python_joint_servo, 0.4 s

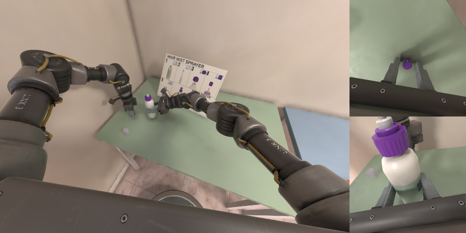R joints 71 -11 -98 36 -18 38 60, 608 231 72, -6 93 -37, 100 6 0, 50. L joints 96 32 -125 74 -60 13 -118, 601 354 19, 0 0 -100, 95 32 0, 33. Torso joints 669. Base. Camera 126 11 600, 63 8 -77, 13 -99 0
right.servo_j([1.233, -0.192, -1.702, 0.620, -0.322, 0.668, 1.040])
right.gripper.move(0.050)
left.servo_j([1.670, 0.559, -2.188, 1.292, -1.045, 0.227, -2.051])
left.gripper.move(0.033)
torso.move(0.669)
base.move(0.000, 0.000, 0.000)

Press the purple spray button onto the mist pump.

right.servo_j([1.232, -0.192, -1.703, 0.619, -0.322, 0.669, 1.040])
right.gripper.move(0.040)
left.servo_j([1.662, 0.558, -2.188, 1.288, -1.039, 0.223, -2.052])
